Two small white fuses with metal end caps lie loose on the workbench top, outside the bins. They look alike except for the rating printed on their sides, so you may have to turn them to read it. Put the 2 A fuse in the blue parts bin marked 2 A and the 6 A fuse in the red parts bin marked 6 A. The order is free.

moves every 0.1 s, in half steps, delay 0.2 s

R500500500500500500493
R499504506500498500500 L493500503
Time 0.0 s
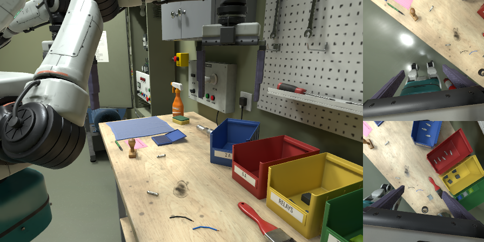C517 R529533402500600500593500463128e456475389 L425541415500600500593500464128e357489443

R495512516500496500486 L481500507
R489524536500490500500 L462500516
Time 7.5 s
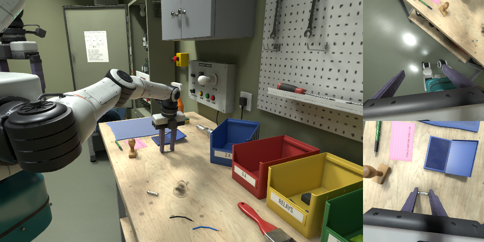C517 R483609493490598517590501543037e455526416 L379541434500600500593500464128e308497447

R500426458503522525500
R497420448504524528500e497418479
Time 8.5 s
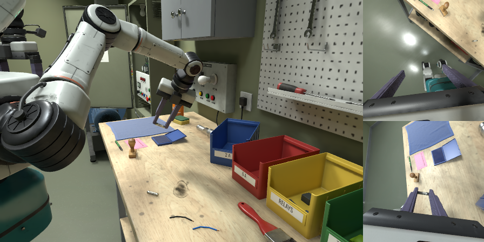C517 R477566464454582533588547506037e451485399 L379541434500600500593500464128e308497447

R473412431493518533500
R473412431491516532500
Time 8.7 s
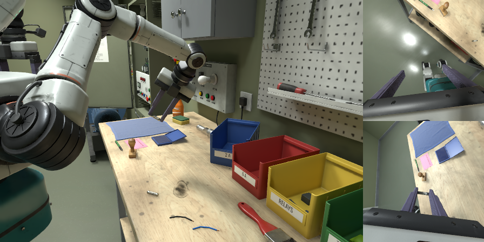C517 R474556457446576536581558498037e450479394 L379541434500600500593500464128e308497447

R471412433491514532500e499454445
R471412433491514532500e503452436
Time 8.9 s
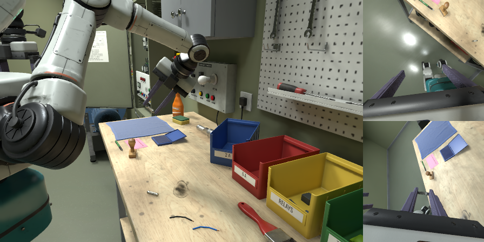C517 R472549451441571538575566493037e449477392 L379541434500600500593500464128e308497447

R471414433491514532500e499460438
R474418436490512531500e493470446
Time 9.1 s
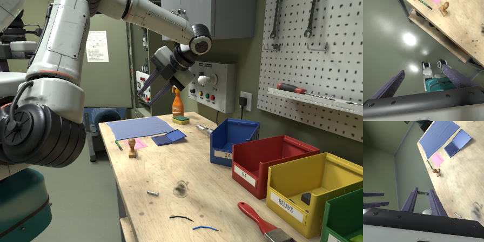C517 R469539444435565540566574487037e448472385 L379541434500600500593500464128e308497447

R478432448490508527500
R482448461494506520500
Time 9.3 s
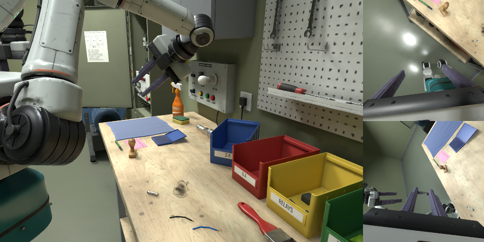C517 R465527435429556543553582480037e447465375 L379541433500600500593500464128e308497447

R490468475497504512500
R496484488499500506500
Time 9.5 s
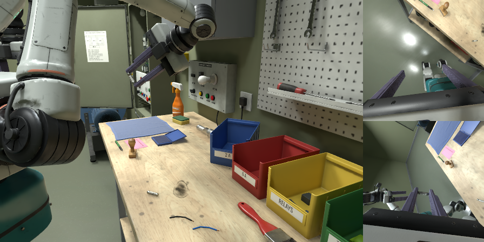C517 R462520429425551543545586476037e446463372 L379541434500600500593500464128e308497447

R498494496498500503500
hold
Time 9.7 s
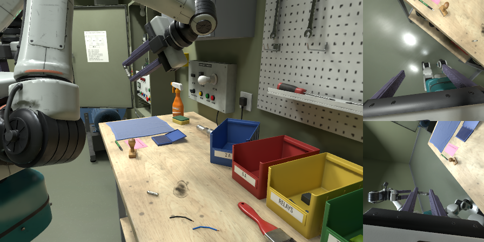C517 R461517427424548544541588475037e446463370 L379541433500600500593500464128e308497447

hold
R509506501500498496500
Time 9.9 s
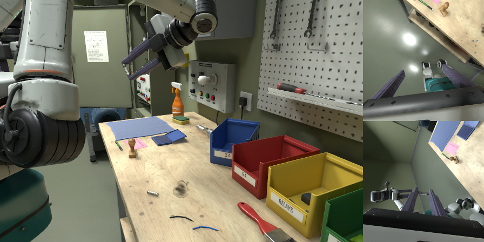C517 R461517427424548543540588474037e446463370 L379541434500600500593500464128e308497447

R522514499501496491500
R542526498499496483500
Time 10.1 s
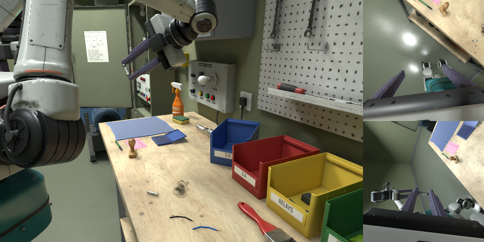C517 R461517427424548543540588474037e446463371 L379541433500600500593500464128e308497447

R559536497499494476500
R571542495500490469500e533508516
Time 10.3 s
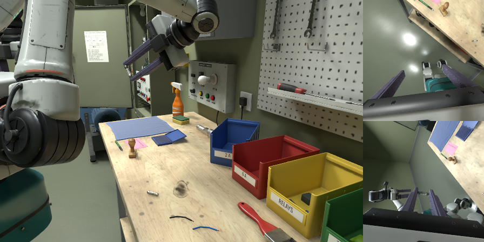C517 R464519427425551542545586475037e448464372 L379541434500600500593500464128e308497447

R580548493500488467500e535510515
R584550494498488466500e534516521
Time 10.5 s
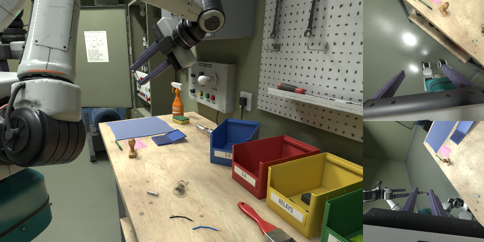C517 R469522426428557540551582475037e450464373 L379541434500600500593500464128e308497447

R586550495495486466500e533518523
R589552494495486466500
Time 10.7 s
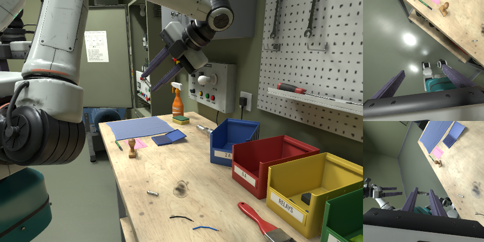C517 R481529425436568536565573479037e456466376 L379541434500600500593500464128e308497447

R590552492495486466500
R592552492495484466500
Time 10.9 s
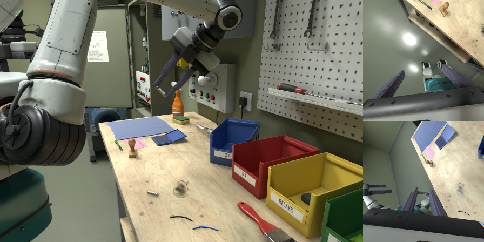C517 R490534425443576531575564482037e461469379 L379541434500600500593500464128e308497447

R594552493494484468500e536526522
R596554494494484468500e538528519
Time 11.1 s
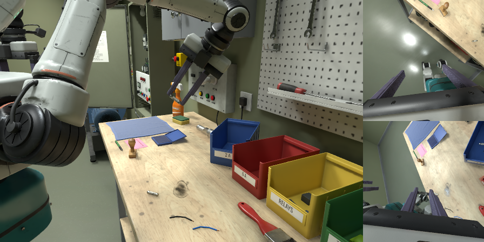C517 R501540424452583527583553485037e464472382 L379541434500600500593500464128e308497447

R597554492493484470500e537530521 L500500500
R597552492492484471500e537534523
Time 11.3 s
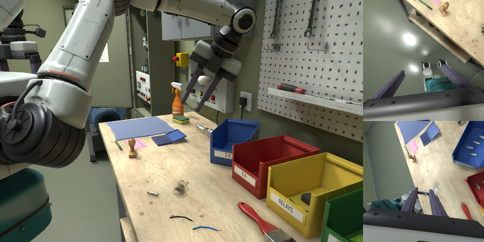C517 R511546423460589522590543490037e469475384 L379541434500600500593500464128e308497447

R599552493492484471500e538538522
R599552493491484473500e540542518
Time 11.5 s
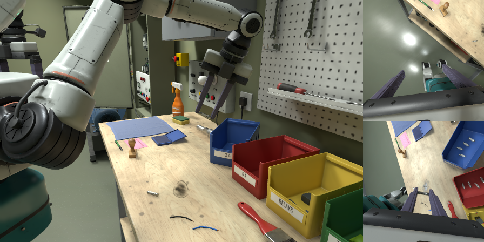C517 R519550423467593518594535493037e471477386 L379541434500600500593500464128e308497447

R599552493490484475500e543546518
R599552493492484476500e545550514
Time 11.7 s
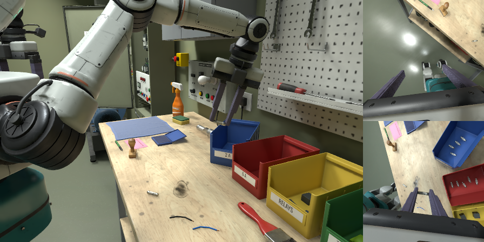C517 R533558422478597512598522500037e479484389 L378541434500600500593500464128e308497447

R596550494492486479500e549554509
R589546494493490481500e549554505
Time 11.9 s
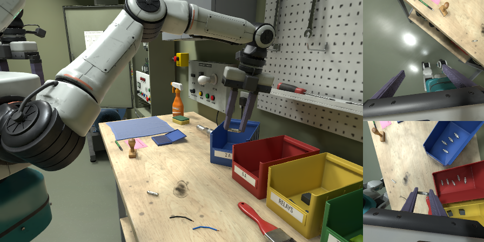C517 R544563421486599507599513506037e484490391 L379541434500600500593500464128e308497447

R579540495495492485500e546552498
R559530497496494491500e538544496
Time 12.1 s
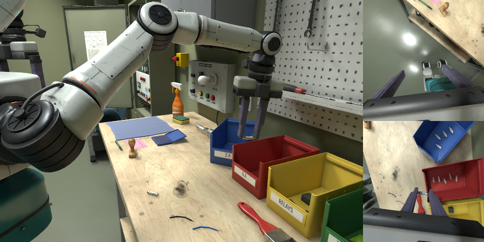C517 R554569420494600503599506510037e490496391 L379541434500600500593500464128e308497447

R539520498497496493500e529532495
R521512501
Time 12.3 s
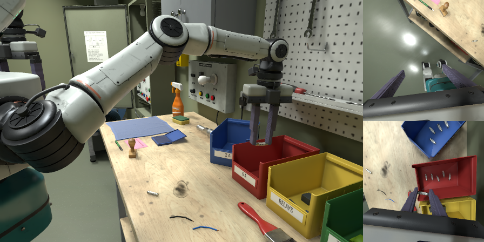C517 R563573419498600501599502513037e495502391 L379541434500600500593500464128e308497447

R507504500
R502500501
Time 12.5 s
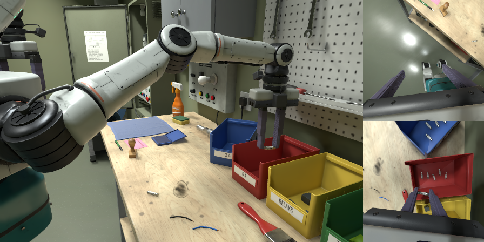C517 R566575419500600500599500514037e497504390 L379541434500600500593500464128e308497447

R500500500
hold
